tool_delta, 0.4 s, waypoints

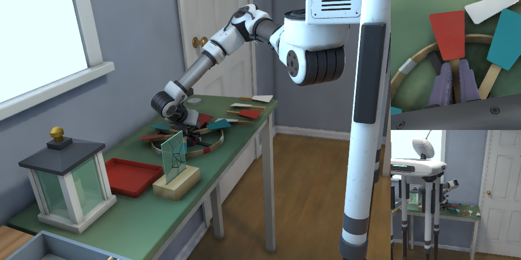R -58 532 1241, 36 65 67, 88 1 -48, 11. Base. Camera 565, -4 40 91, 99 11 0

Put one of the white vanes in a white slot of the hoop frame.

R498500502500500500513 B500500500
